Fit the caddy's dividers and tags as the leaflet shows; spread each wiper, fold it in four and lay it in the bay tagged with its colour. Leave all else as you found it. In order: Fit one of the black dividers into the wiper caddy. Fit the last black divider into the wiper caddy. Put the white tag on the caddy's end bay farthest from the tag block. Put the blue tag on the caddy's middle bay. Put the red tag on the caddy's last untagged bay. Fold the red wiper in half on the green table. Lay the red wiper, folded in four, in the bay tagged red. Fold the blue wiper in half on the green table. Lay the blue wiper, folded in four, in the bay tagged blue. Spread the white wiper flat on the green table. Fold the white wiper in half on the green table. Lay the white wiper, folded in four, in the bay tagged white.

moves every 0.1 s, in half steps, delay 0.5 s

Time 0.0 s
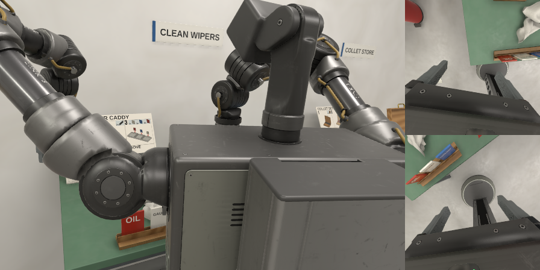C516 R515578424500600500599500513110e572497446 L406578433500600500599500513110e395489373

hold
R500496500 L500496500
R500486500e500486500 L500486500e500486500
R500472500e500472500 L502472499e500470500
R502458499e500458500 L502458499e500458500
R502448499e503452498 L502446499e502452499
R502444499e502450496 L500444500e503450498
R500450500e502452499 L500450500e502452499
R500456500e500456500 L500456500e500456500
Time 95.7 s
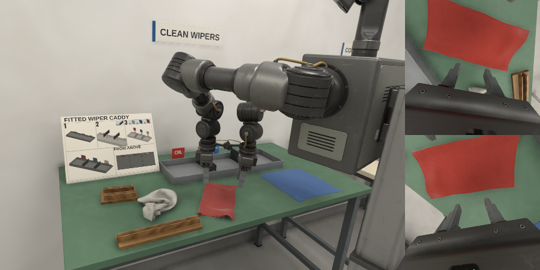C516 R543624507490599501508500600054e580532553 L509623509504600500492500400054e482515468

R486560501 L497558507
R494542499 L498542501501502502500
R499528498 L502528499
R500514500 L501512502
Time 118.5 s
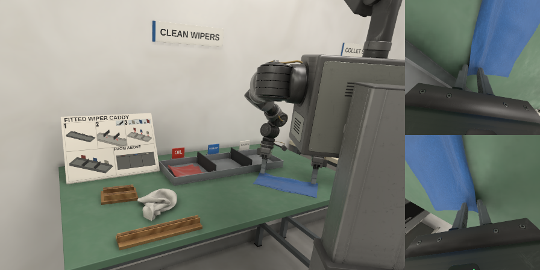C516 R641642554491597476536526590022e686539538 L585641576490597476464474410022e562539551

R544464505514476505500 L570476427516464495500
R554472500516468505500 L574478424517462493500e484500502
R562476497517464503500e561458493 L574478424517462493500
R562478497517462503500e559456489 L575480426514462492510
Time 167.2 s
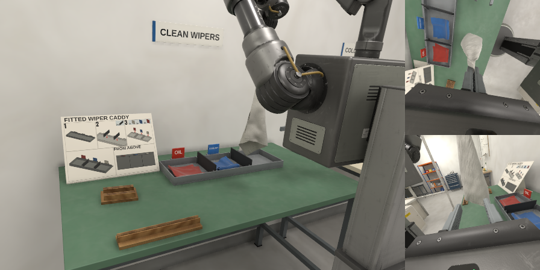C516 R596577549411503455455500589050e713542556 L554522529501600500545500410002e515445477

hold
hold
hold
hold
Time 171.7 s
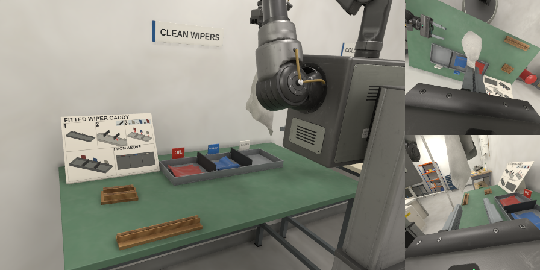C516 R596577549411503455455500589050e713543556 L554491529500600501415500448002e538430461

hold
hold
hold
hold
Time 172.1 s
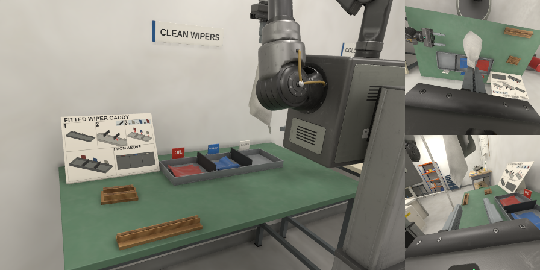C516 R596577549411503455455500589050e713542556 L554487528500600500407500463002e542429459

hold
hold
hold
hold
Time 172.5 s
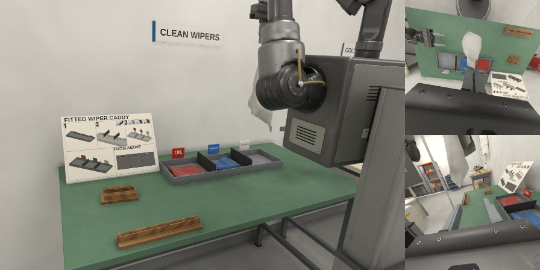C516 R596577549411503455455500589050e713542556 L554487528500600500407500464002e542429459

hold
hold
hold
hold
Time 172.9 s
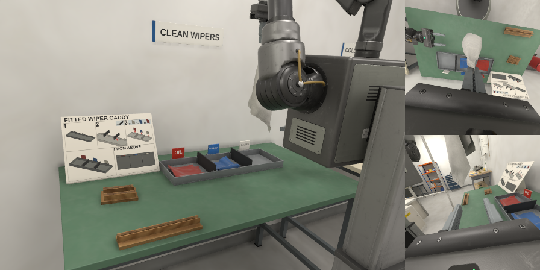C516 R596577549411503455455500589050e713542556 L554487528500600500407500464002e542429459

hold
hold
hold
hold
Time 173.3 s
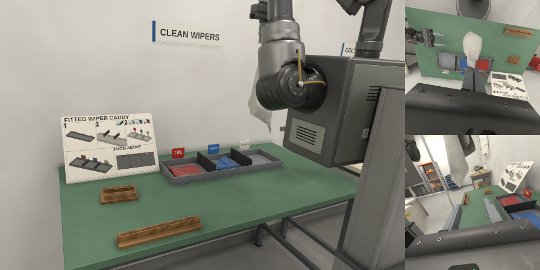C516 R596577549411503455455500589050e713542556 L554487528500600500407500464002e542429459

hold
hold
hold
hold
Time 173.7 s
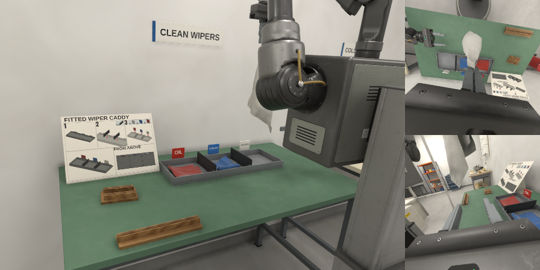C516 R596577549411503455455500589050e713542556 L554487528500600500407500464002e542429459

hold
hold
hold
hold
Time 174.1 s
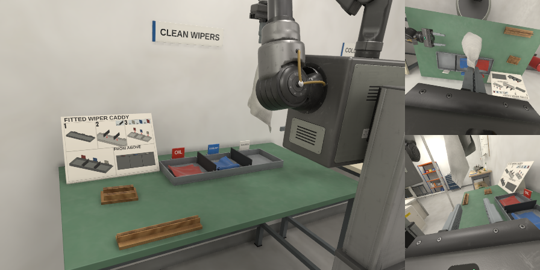C516 R596577549411503455455500589050e713542556 L554487528500600500407500464002e542429459

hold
R493504490501512502492
R486508478504524505500
R483512466504534509500
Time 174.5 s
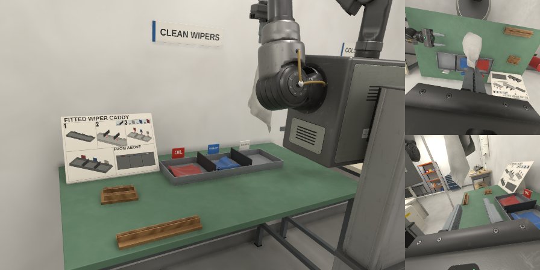C516 R596577549411503455455500589050e713542556 L554487528500600500407500464002e542429459

R479514461505542514500 L502498499
R479514458503544518500
R479512458502544523500
R479512458501542529500
R481512457500540534500
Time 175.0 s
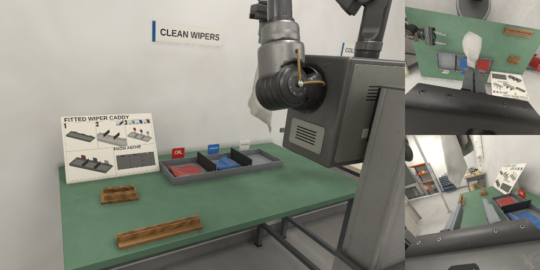C516 R594578547406502465465498594042e715544554 L554487529500600500407500464002e542429459

R483510456500536537500
R483508456501532542500e439618426
R477502455501528546500e425612421
R471496457501526546500e413604417
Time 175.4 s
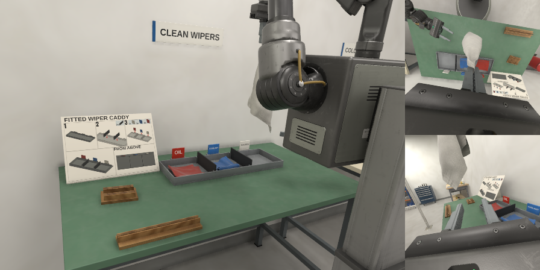C516 R589581538401489494495493600042e716558548 L554487528500600500407500464002e543429460

R459480471502520540500
R445466486501512532500
R442456502501506519500
R447452512
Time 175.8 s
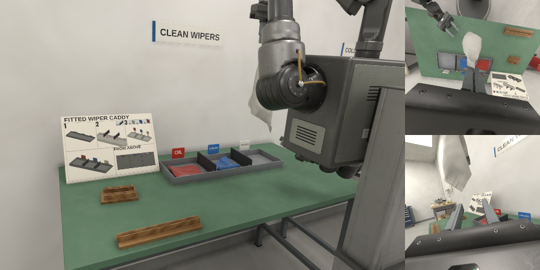C516 R586583529409463517521494598042e707581535 L554487528500600500407500464002e543429460

R465456513
R484466505500498500460
R496480501500498500460
R499492498500500500460
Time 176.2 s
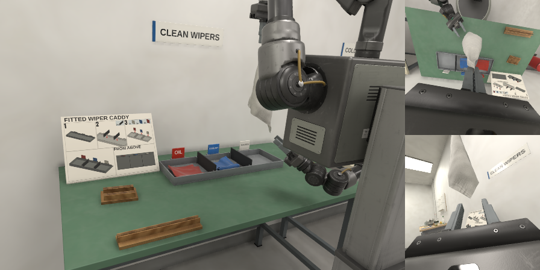C516 R576578524424441527533500594042e689598522 L554487528500600500407500464002e543429460

R500498500500500500464
hold
hold
hold
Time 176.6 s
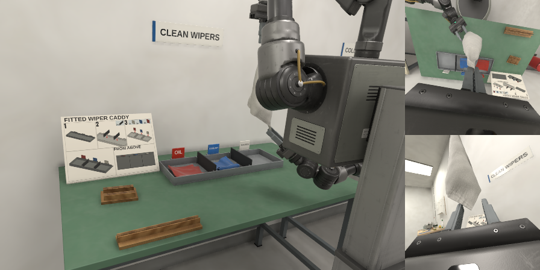C516 R570570526425439527533500594042e682599524 L554487529500600500407500464002e543429460

hold
hold
hold
hold
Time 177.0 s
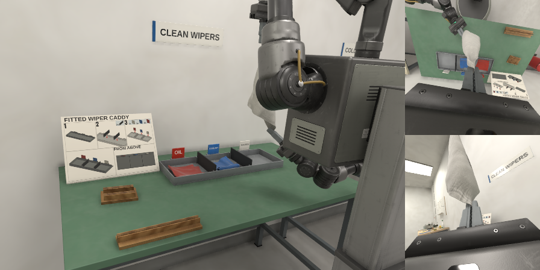C516 R570570527425439527533501594002e681599524 L554487528500600500407500464002e543429460

hold
hold
hold
hold
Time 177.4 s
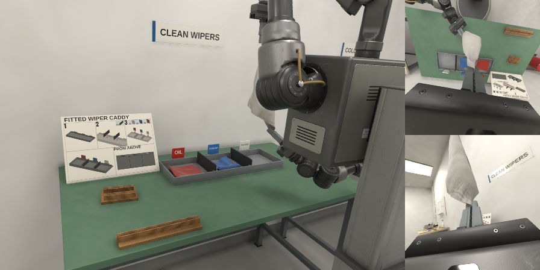C516 R570570527425439527533501594002e681599524 L554487528500600500407500464002e543429460

hold
hold
hold
hold
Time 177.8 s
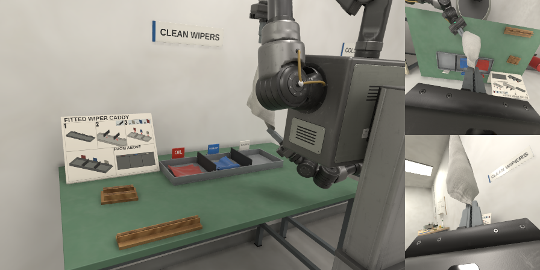C516 R570570527425439527533501594002e681599524 L554487529500600500407500464002e543429460

hold
hold
hold
hold
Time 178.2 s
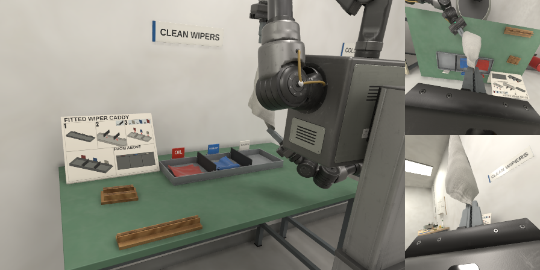C516 R570570527425439527533501594002e681599524 L554487528500600500407500464002e543429460

R498498501496496495500 L499506498
R498496504492492489500 L496512498
R496492508486486481500e525468541 L492520496e469508512
R494486509480478472500 L491530494
R492480513473466466500 L488538494
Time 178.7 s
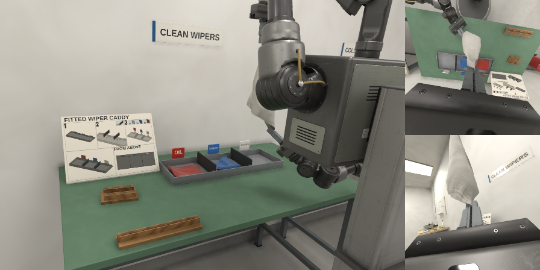C516 R570570527425439527533501594002e681599524 L554487528500600500407500464002e543429460

R493476515465456459500 L485542493
R496470515460450452500 L484544492
R498466514457446447500 L486546491
R500464517457446445500 L486546491
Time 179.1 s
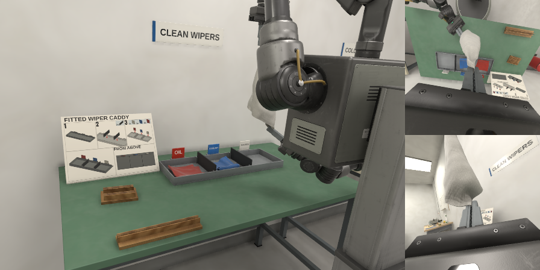C516 R569569527418449525527505596002e684596528 L553490528500600501407500463002e539430460

R502462520459450441500e518312586 L484544492
R506460523467458435500e501314566 L485538493
R510458525476464429500e479308552 L487534492500500500540
R514456527488472422500 L491526494500500500540
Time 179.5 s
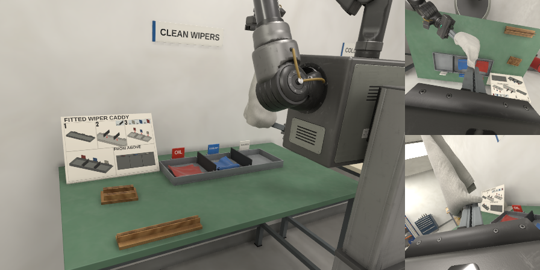C516 R568563530402479506501526597002e693577546 L550499527500600500407500463002e529432462

R516456525501480420500 L493516493500500500540
R516456523516490419500 L478508486500500500537
R519452519526496420500 L455504476
R515448511534500421500e380308461 L423502459502498499500
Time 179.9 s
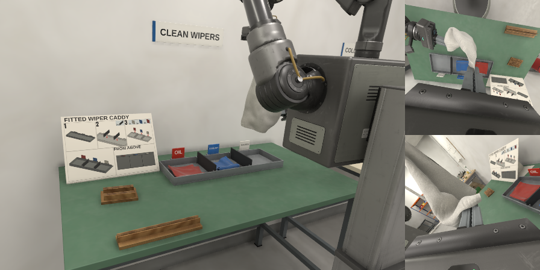C516 R569555534405518475488553584002e697541564 L547508525500600500407500463002e520436464

R511444505536500424500e367316436 L397508444502496496500
R508442497536500430500e363336417 L391526441505484484500
R506442491532500435500 L405550448512470472500e352576425
R504450492527500446500 L439576467514454458500e336616434
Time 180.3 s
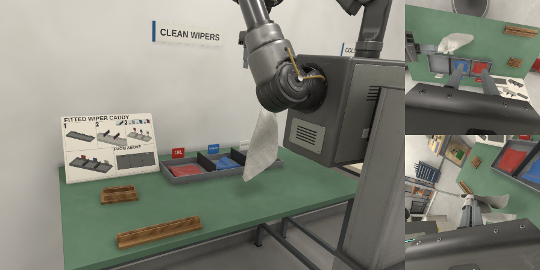C516 R573547540431564467508553584002e686504569 L544511524500600500407500463042e516437464

R501458492521498458500 L473592487511442447500e351638440
R503470493513498471500 L506598505507438438500e375646447
R505482496507500483500e458466449 L528598514502440434500e400648451
R507490500 L537596517498444430500e421648456
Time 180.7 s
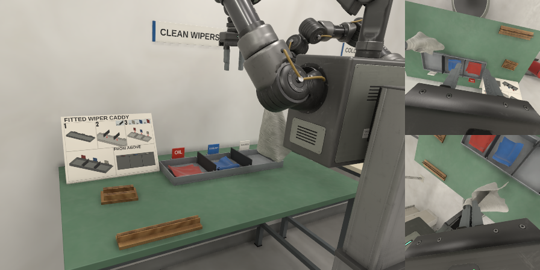C516 R576536541471595486528522593002e662469559 L525514514507600504410508456050e499440452

R504496499500500497500 L537594517494448428500
L535596517488450425500
L532594517484456423500
L529594516478462419500
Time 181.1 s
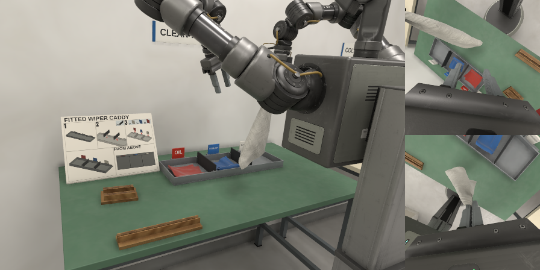C516 R576528539498600499531502595002e643452542 L520533511540590519443540428050e469466440

L529592516477468418500
L528592514475474417500e499614518
L526590516474480420500e506612535
L521574512479488434500
